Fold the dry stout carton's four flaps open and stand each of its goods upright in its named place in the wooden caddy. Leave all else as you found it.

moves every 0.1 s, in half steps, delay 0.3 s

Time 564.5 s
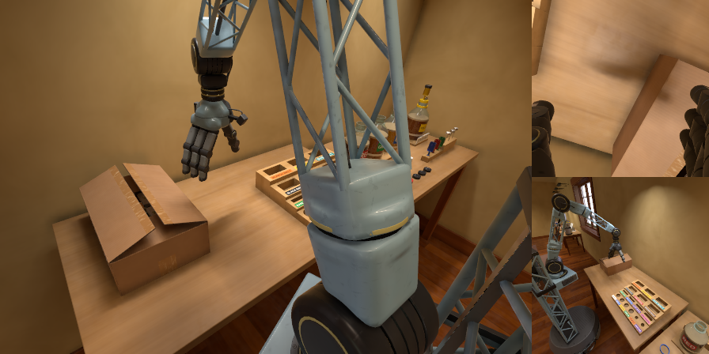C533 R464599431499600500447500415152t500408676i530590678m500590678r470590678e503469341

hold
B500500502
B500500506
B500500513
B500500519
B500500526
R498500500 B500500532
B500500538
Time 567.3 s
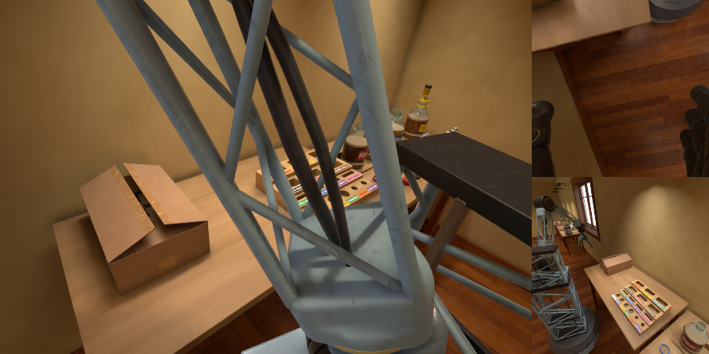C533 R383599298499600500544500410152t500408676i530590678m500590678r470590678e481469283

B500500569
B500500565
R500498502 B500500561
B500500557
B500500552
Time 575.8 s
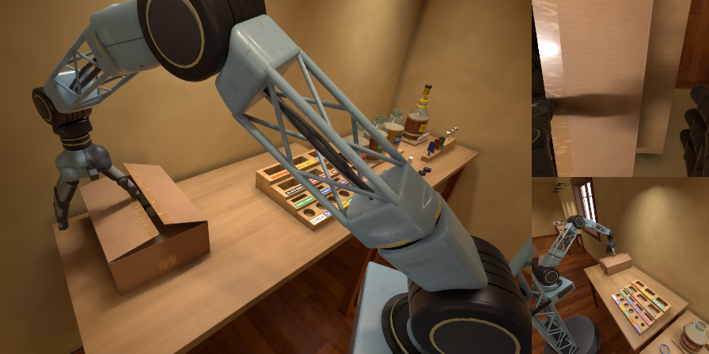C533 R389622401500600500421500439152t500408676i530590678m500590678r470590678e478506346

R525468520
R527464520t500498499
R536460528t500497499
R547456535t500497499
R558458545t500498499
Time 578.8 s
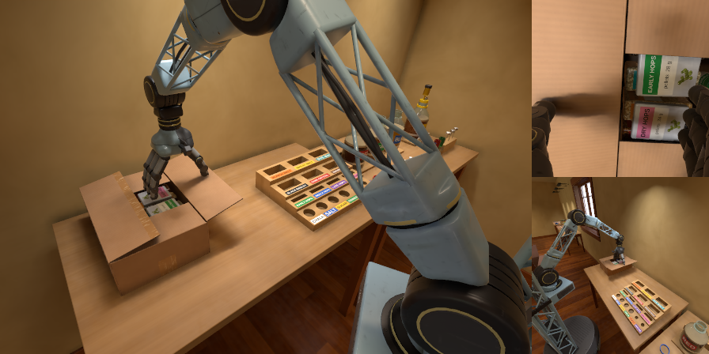C533 R433619435499600499421498439149t500413676i530585679m500585679r470585679e500493360

R424472442465500543500t500507499i500490499m500490499r500490499e537498538
R418492441465500543500t500506499i500490499m500490499r500490499e526508542
R427498446470500540500t500506500i500490500m500490500r500490500
R447498460477502531500t500508500i500490500m500490500r500490500
R466500473483502522500t500509500i500489500m500489500r500489500
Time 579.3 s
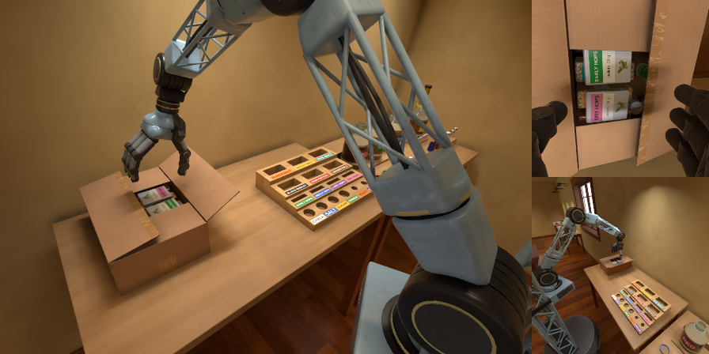C533 R417608423469592476427461444119t500426676i530568678m500568678r470568678e510490367

R480502485490500513500t500509500i500488500m500488500r500488500
R493502495t500509500i500488500m500488500r500488500
Rt500509500i500489500m500489500r500489500
Rt500510500i500489500m500489500r500489500
Rt500510500i500489500m500489500r500489500
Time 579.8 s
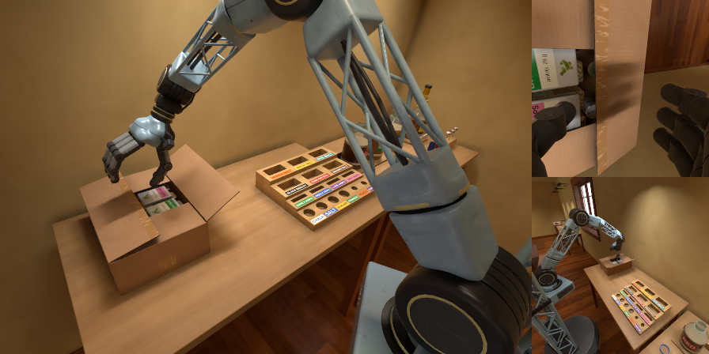C533 R408607416455582465435443450094t500435676i530553678m500553678r470553678e512492373

Rt500510500i500495500m500495500r500495500
Rt500510500i500495500m500495500r500495500
Rt500511500
Rt500512500i500497500m500497500r500497500
Rt500504500i500497500m500497500r500497500
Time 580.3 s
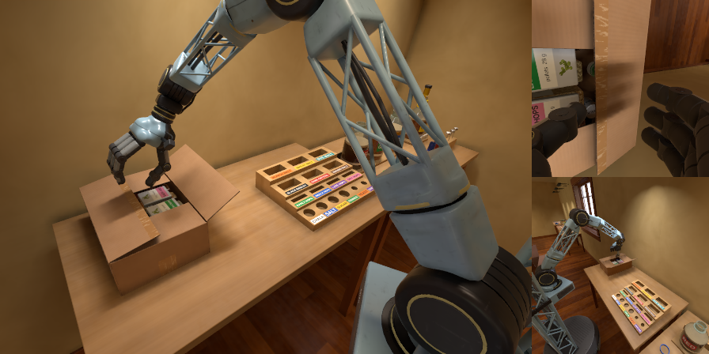C533 R408607416454582465435442450067t500449676i530539678m500539678r470539678e513492373

Rt500512498i500492499m500492499r500492499
R500518500t500502500i500499500m500499500r500499500
R498552498t500502500i500502500m500502500r500502500
R494578497
R491582495
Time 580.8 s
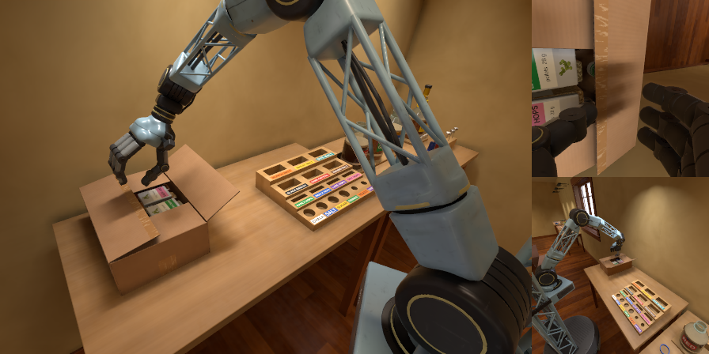C533 R408607416454582465435442450047t500462675i530532678m500532678r470532678e513492373

R486562488
R479536481
R468514473
R457504465e471506479
R460490470
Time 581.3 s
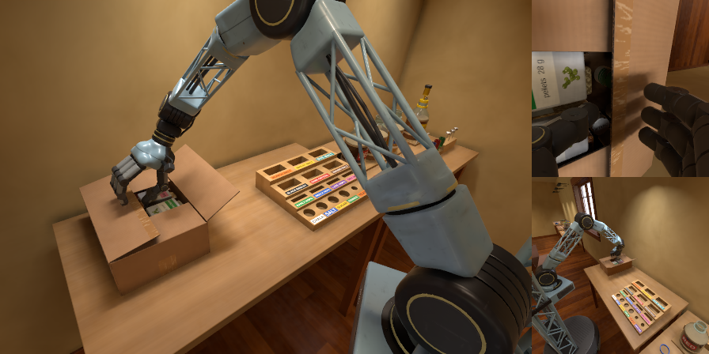C533 R405625414454582465435442450050t500462676i530535678m500535678r470535678e507500379

R476470482
R491454495
R493452495
R486454488
R478446483
